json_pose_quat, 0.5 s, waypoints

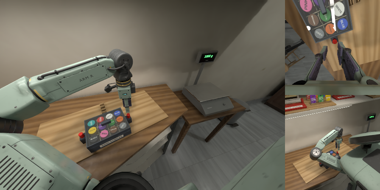R 581 -120 977, 1 0 -100, 95 -30 1, 30. Base. Camera 232 -38 1349, 69 -34 -64, -44 -90 0
{"arm": {"position": [0.581, -0.120, 0.977], "rotation": [0.003, 0.808, 0.590, 0.002], "gripper": 0.030}, "base": [0.000, 0.000, 0.000]}

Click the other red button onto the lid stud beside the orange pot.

{"arm": {"position": [0.567, -0.121, 1.012], "rotation": [0.000, 0.807, 0.590, 0.001], "gripper": 0.095}}
